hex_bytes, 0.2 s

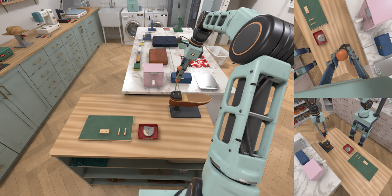R 186 417 632, -23 97 9, 16 -5 99, 32. Base. Camera 765, 0 70 72, 100 0 0

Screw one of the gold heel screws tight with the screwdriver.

80882380095B8082C4FFF800800800
